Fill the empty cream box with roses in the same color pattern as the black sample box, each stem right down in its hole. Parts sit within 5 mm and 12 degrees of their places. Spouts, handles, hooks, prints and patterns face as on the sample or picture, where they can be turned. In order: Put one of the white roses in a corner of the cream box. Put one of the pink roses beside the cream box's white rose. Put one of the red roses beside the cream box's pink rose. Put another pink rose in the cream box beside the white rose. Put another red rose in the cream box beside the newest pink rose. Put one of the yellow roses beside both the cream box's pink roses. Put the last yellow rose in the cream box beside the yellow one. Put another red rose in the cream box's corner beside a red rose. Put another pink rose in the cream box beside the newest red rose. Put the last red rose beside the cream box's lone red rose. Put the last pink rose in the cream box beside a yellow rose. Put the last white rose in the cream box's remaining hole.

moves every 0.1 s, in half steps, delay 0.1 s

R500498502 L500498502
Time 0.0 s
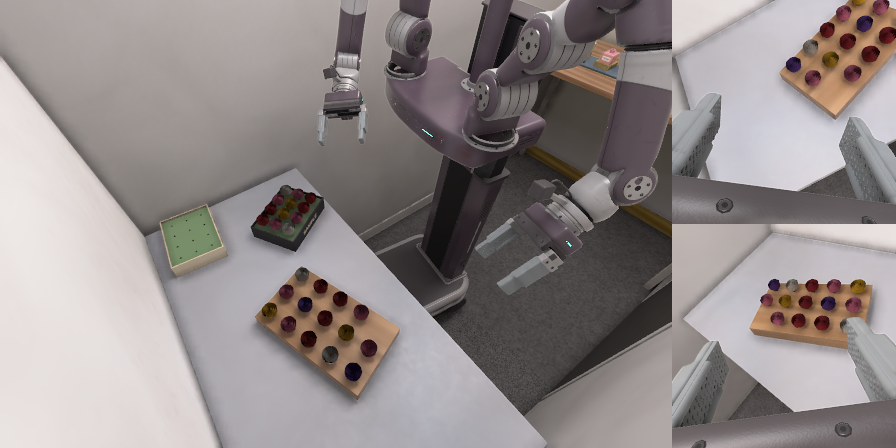C550 R498631426490545412403516519094e521539489 L562629327428565475500536593094e597533377

B500500503
B501499512
R500500504 L500498504 B502498524
B503498536
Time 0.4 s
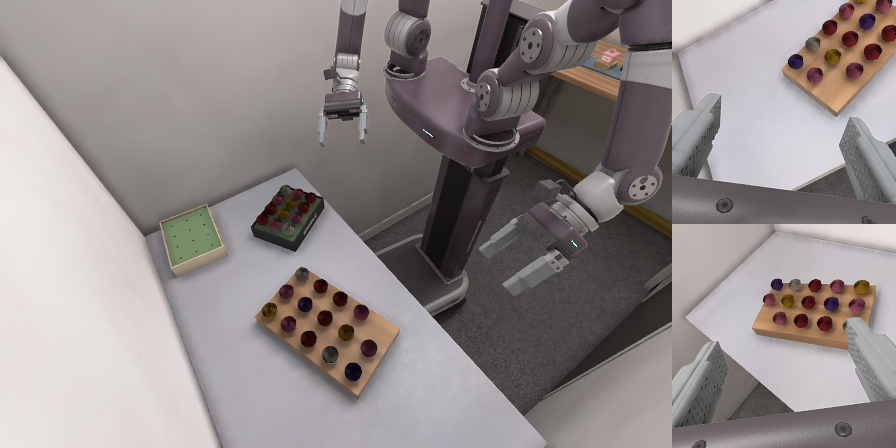C550 R498631424492546411403516517094e520539489 L566629327429565473498536593094e598533377

B503497547
B504496557
B505496565
B506496570
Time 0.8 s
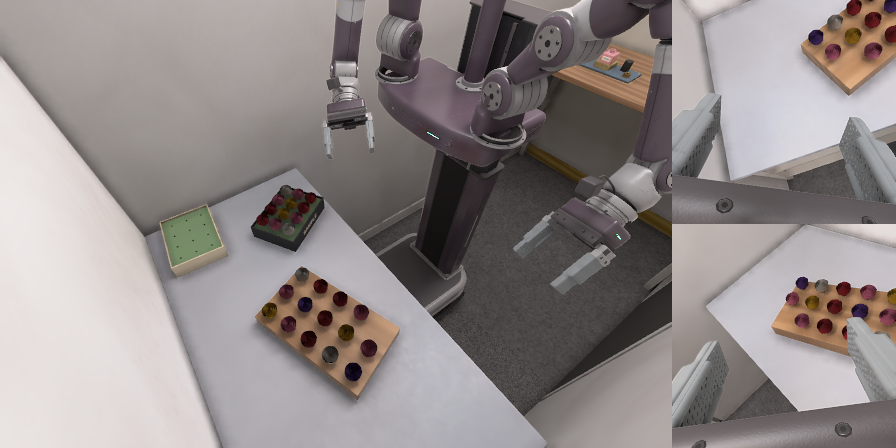C550 R504631413506546411401516502094e517539481 L585629327434565463484536592094e609533381

B506495574
B506495577
B506495578
B506495575
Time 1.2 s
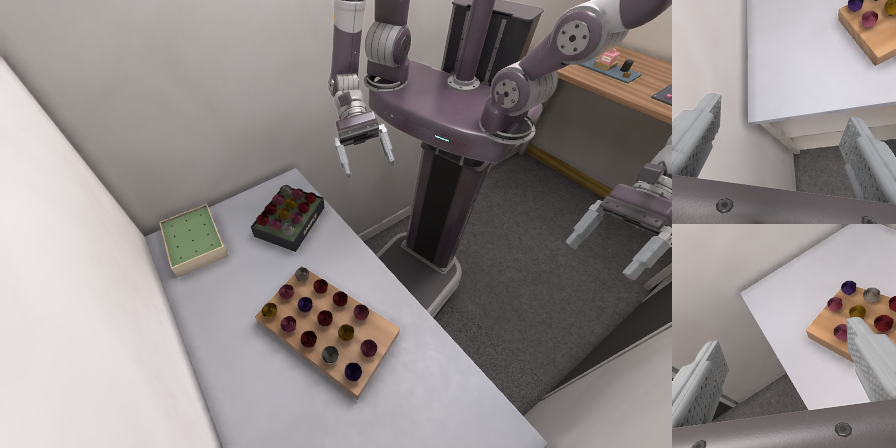C550 R516631397526546415403516480094e513539467 L614629332444565449463536586094e625533390

B505495571
B505496565
B505497558
B504497549
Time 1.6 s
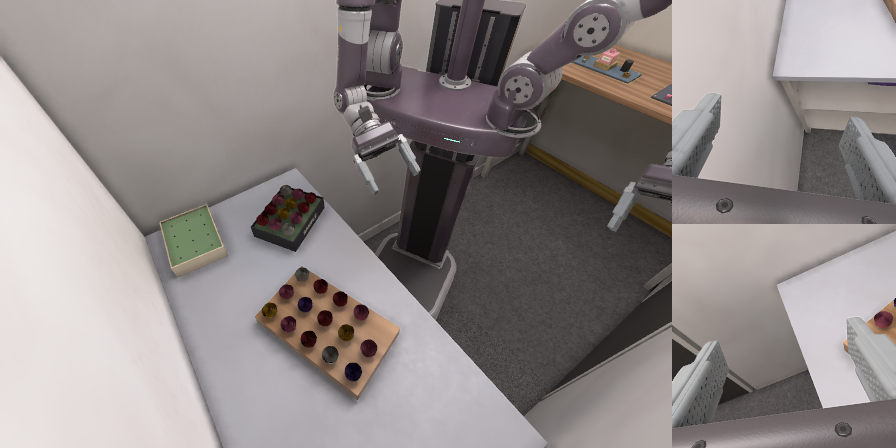C550 R530631386543546422410516460094e512539453 L640629342456565438446536576094e638533402

B503497539
B502498528
B501499515
hold
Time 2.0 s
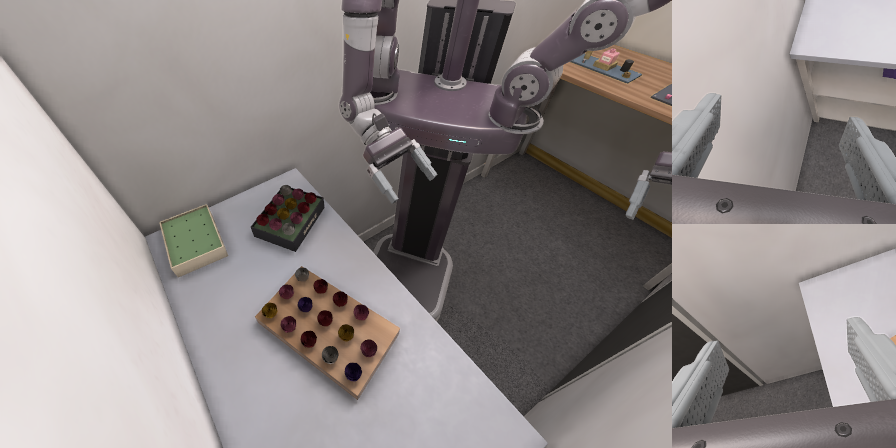C550 R537631381551546427415516450094e513539444 L651629349463565434438536570094e645533410

hold
hold
hold
R498500500
R494506494506502500500
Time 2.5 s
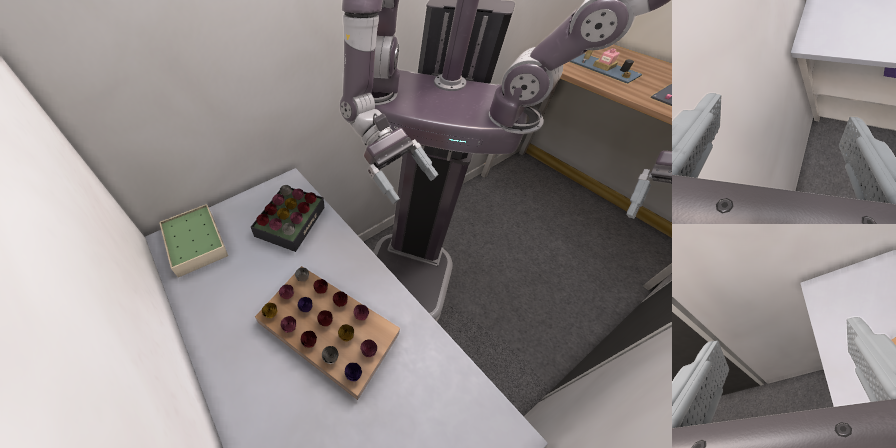C550 R537631381551546427415516450094e513539444 L652629350463565434438536570094e645533410

R486518480516506498500
R474532460526512498500e498506476
R462544442534520500500e500512470
R446546424540532502500e502516464
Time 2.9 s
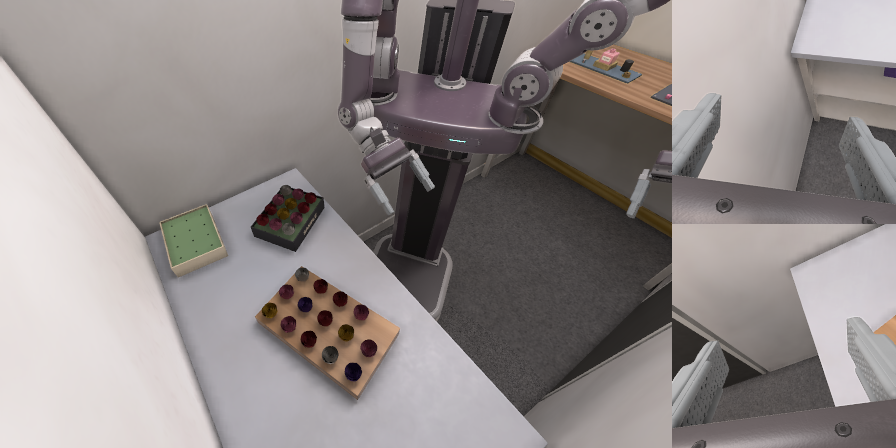C550 R534637375547555431412523459094e513540440 L652629350463565434438536570094e645533410

R430544408542544506500e504520458 Le500502502
R412536396538558508500e506524452 Le502500500
R400520388528570512500e510528450 Le504500498
R400502398516570522500e516526456
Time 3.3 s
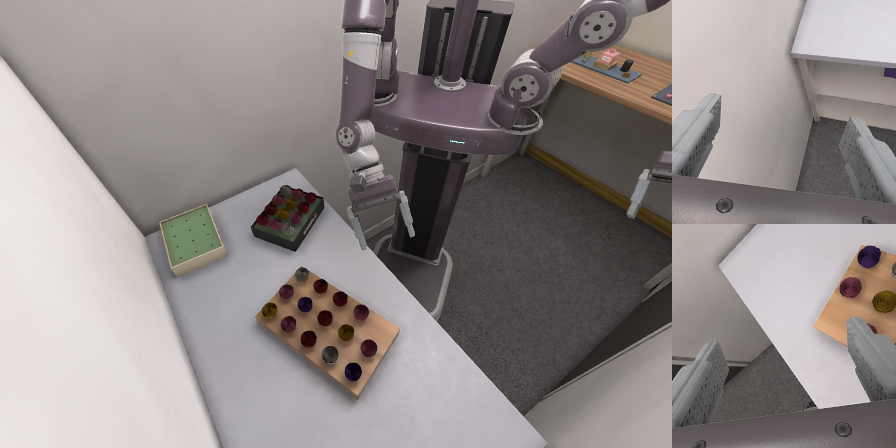C550 R518646354522576438404527500094e513545431 L652629350463565434438536570094e644533410

R408478412504560534500e524526468 Le502500500
R418452420492552540500e528522476
R426428424480548538500e528522482 Le502500500
R442416432470542532500e524520482
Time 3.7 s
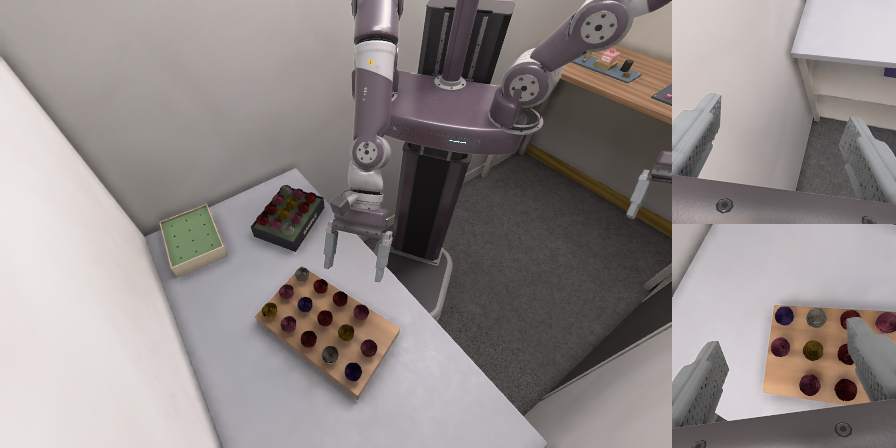C550 R499641334477576439409505541094e517550422 L652629349463565434438536570094e645533410

R458422448470534526500
R474438464476524518500
R486466484486514510500
R494484496
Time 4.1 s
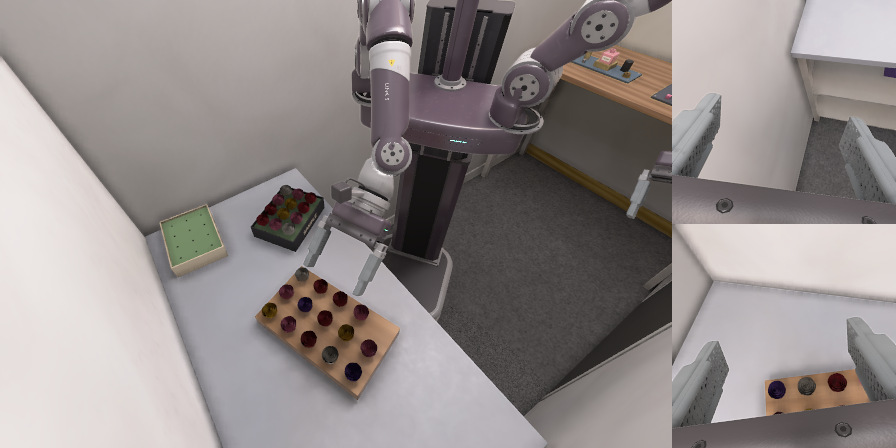C550 R491627324452559435420500559094e521553419 L652629349463565434438536570094e645533410

hold
R498496502498500500500
hold
R500500504
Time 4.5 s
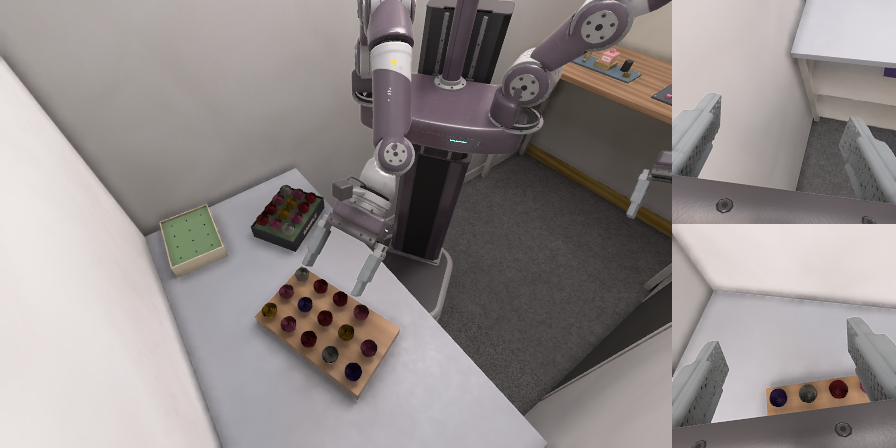C550 R490626324451558435420500560094e521554419 L652629350463565434438536570094e645533410

R500506504 L498504502
R498514504e500518500 L498516504e502518498
R498526502e500530500 L500526504e500530500
R498536502e500538500 L500534502e500540500
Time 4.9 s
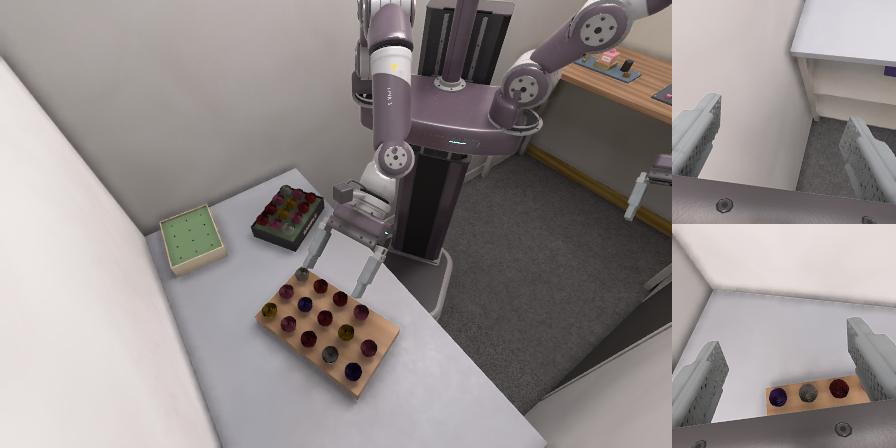C550 R490629324451558435420500560094e521555419 L651632350463565434438536570094e645534410

R498544504e500542498 L498542502e502544498
R500552504e500550498 L498552504e506550494
R500546504e500548500 L498546504e504546498
R500542504e500544500 L500542502e502544498
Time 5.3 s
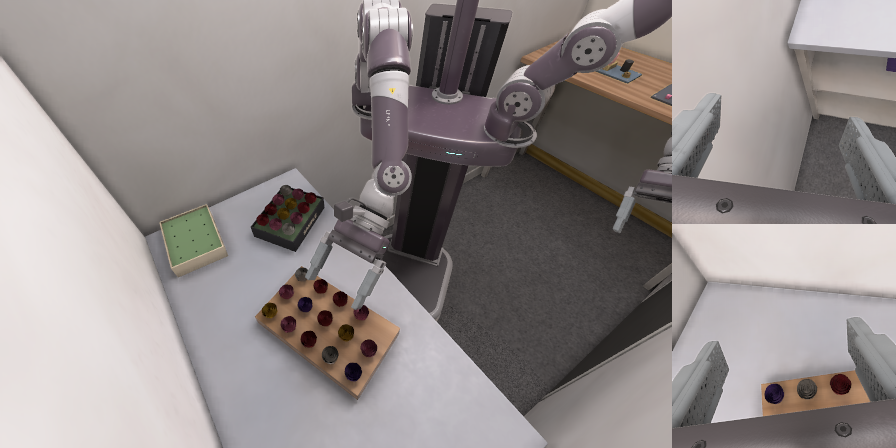C550 R491640324451558435420500560094e521565418 L652642350463565434438536570094e646544409

R498540504e500542498 L498540504e502544498
R498538502e500540500 L498538504e500542500
R498538502e500540500 L498538502e498542500
R498540504e500542500 L500540502e500544500
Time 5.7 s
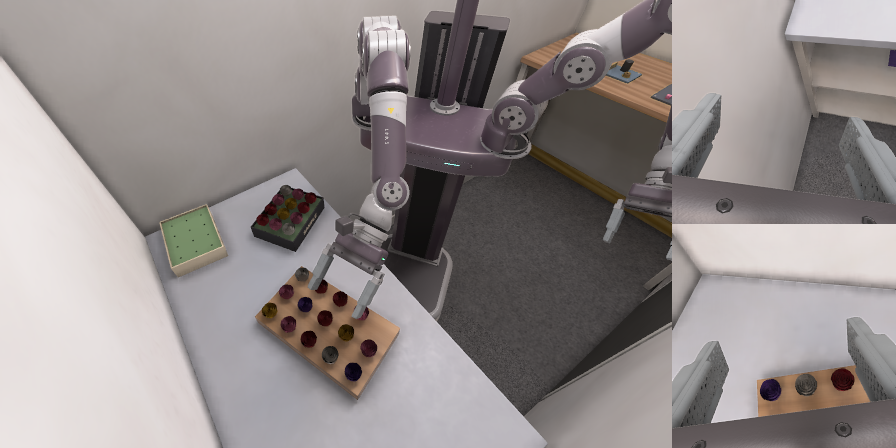C550 R490649324451558435420500560094e521574418 L652652350463565434438536570094e646553409

R498540504e500544500 L500540504e500544500
R500540502e500544500 L500540504e500544500
R500540502e500544500 L498540502e500544500
R498544502e500544500 L498542502e502544498
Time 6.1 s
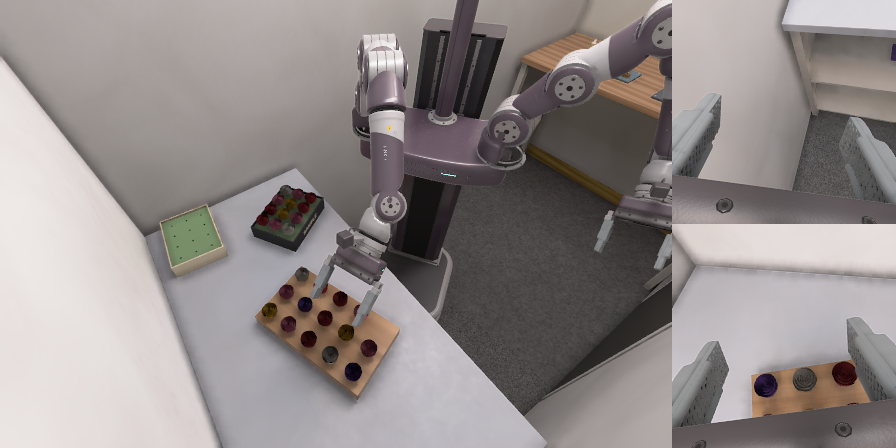C550 R491658324451558435420500560094e521584418 L652661350463565434438536570094e646563409

R498538504e500540500 L498538502e500542500
R500538504e500540500 L498538504e500542500
R500538502e500542500 L500538504e500542500
R498540502e500544500 L500540502e502544500
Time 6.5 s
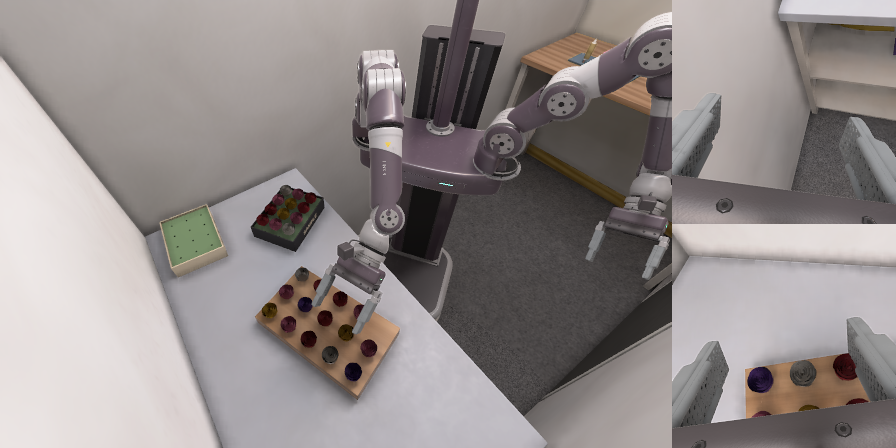C550 R491667324451558435420500560094e521593418 L651670350463565434438536570094e646572409

R498542504e500542500 L498540502e500544500
R500540504e500542500 L498538502e498542500
R500532502e500538502 L498532504e496538504
R498522502e500530502 L500522504e494530504
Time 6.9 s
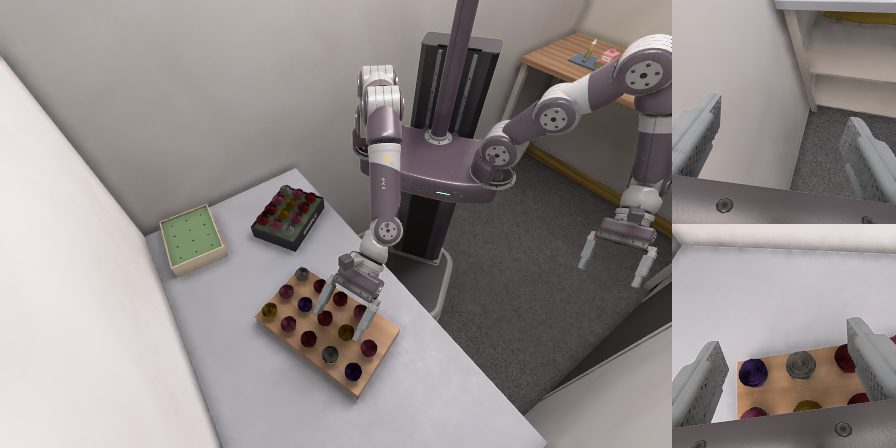C550 R491676324451558435420500560094e521602418 L651679349463565434438536570094e646581409

R498512504 L500510502e496518502
hold
hold
R494514498500500500460
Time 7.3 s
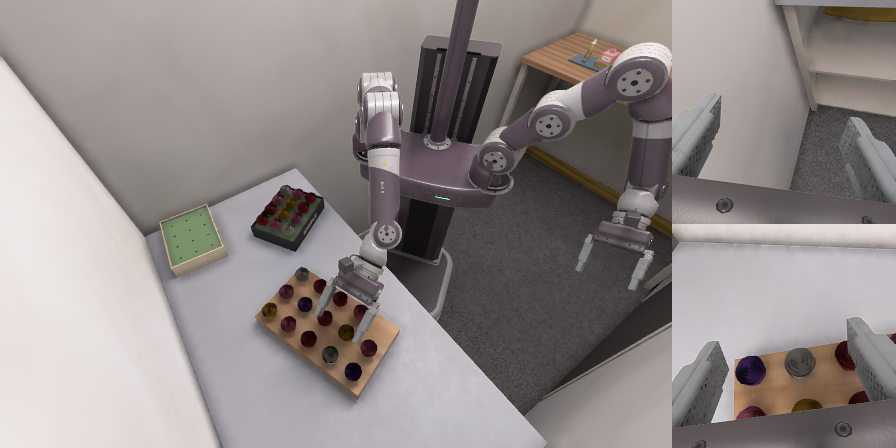C550 R490679324451557435420500560094e521606419 L652681350463565434438536570094e645585410

R490532492500500500460
R484550488500498500475 L498500502
R480562486
R482564488500500500500
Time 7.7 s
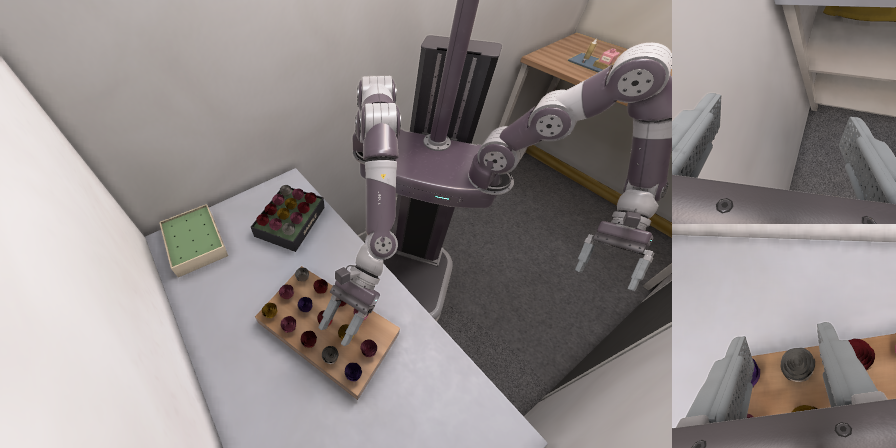C550 R488687321451558435420500560052e520611416 L651682350463565434438536570094e645585410

R486556490
R490542496
R494528500
R498512502
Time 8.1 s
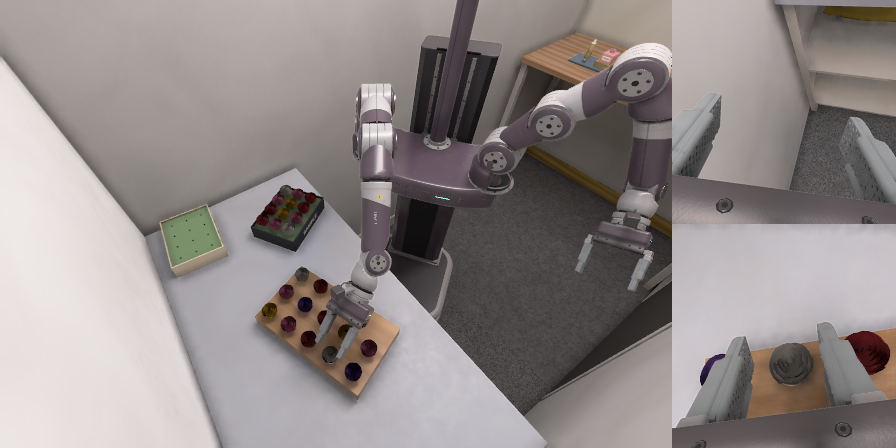C550 R485698319451558435420499560052e518621411 L651682349463565434438536570094e645585410

R500502502
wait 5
R498498504
hold
hold
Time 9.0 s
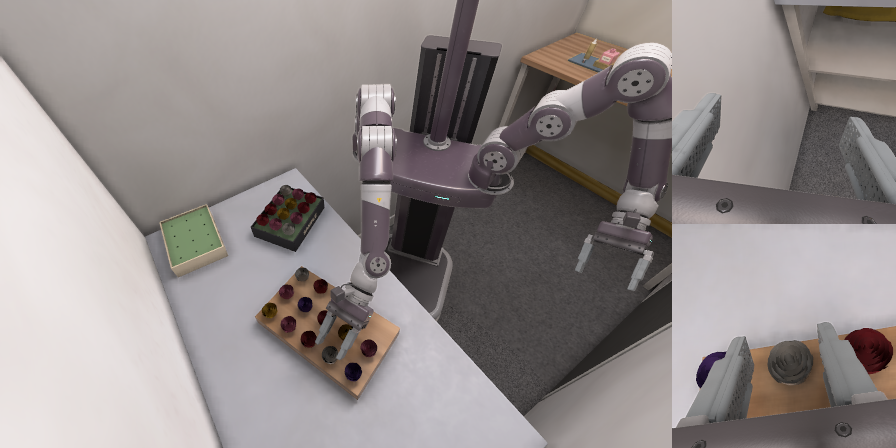C550 R485699319451558435420500560052e518622411 L651682350463565434438536570094e645585410

hold
R500510502
R500524502498500500497
R500532502
R498530502500500500497
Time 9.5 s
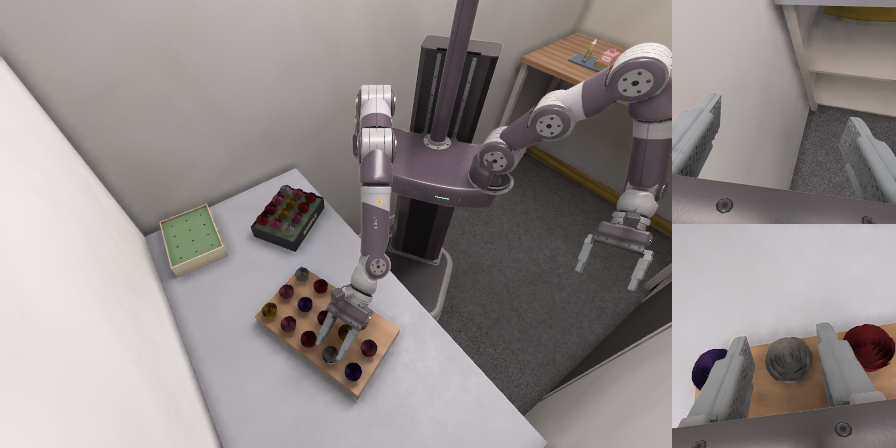C550 R485702319451558435420500560049e518625411 L652682350463565434438536570094e645585410

R498526504
R500516502500500500497
R500508502
R500502502498500500497
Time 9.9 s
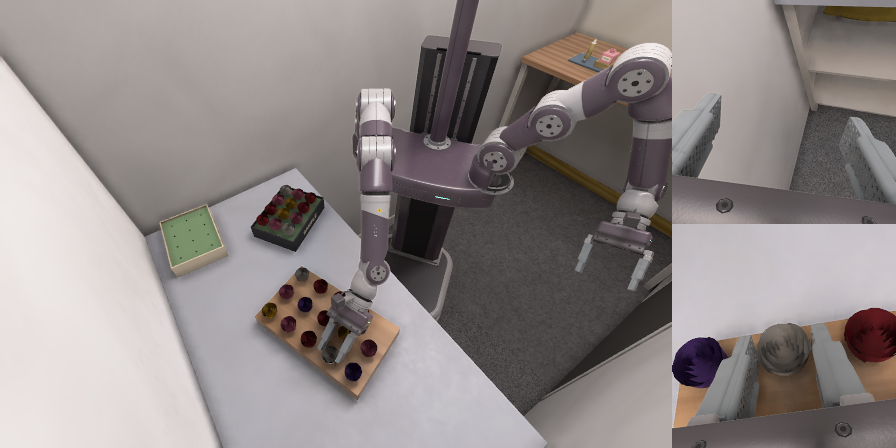C550 R485708319451558435420500560043e518629410 L651682350463565434438536570094e645585410

hold
R500498502500500500497
hold
hold
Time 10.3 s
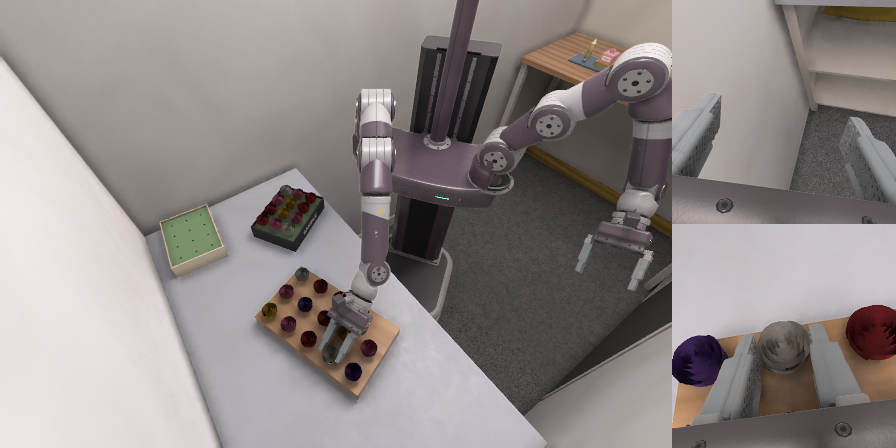C550 R485708319450557435420500560039e518630409 L651682350463565434438536570094e645585410

R498478504500500500497
R498456504
R496434504
R492418508500500500497
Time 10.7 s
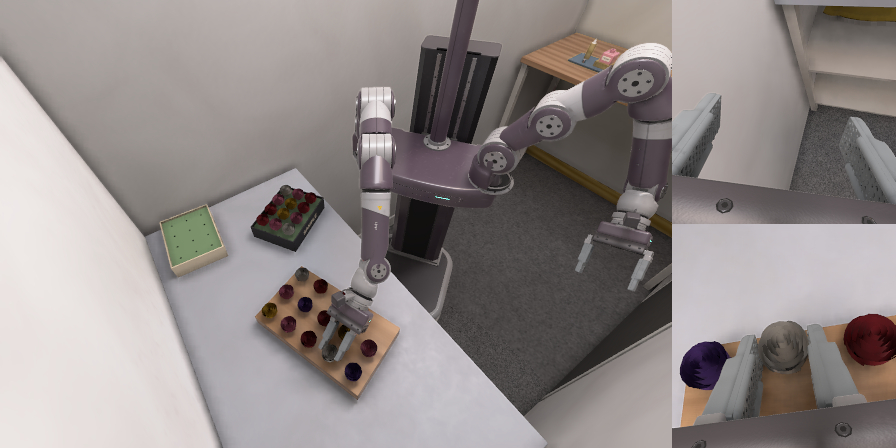C550 R485704319450557435420500560037e518626410 L651682349463565434438536570094e645585410

R472414526500504500500
R448424546500508500500
R428444560500512500500
R416468570500516500497
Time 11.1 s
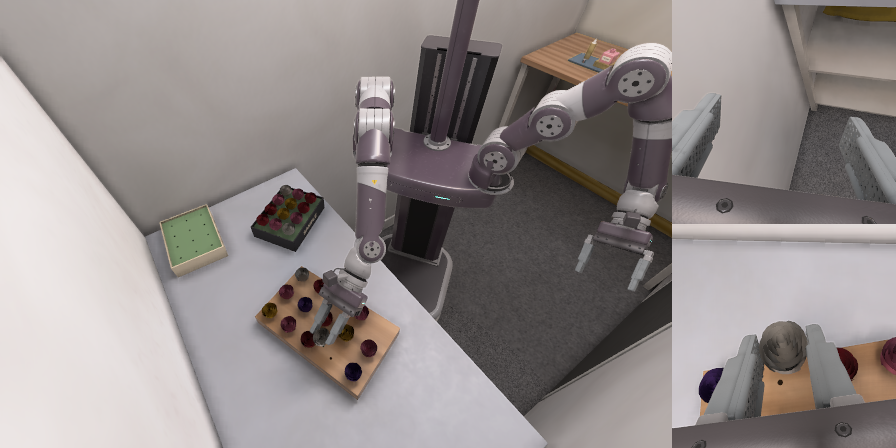C550 R480687324449557436422500562035e516612417 L652682349463565434438536570094e645585410

R410482576500520500500
R410490578500524500500
R410496580500524500500
R408500580502526500500
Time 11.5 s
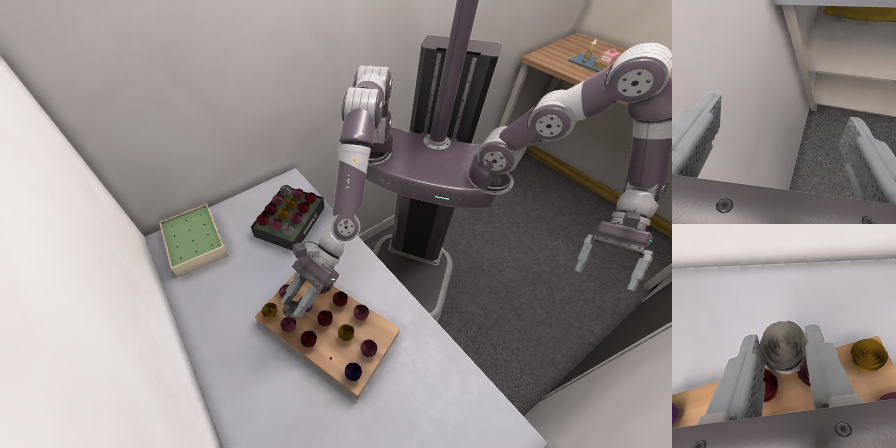C550 R462682340441557443431500572034e510606425 L651682350463565434438536570094e645585410

R406500580502528500500
R406502580500528500500
R408502580500528500500
R408502580500530500500
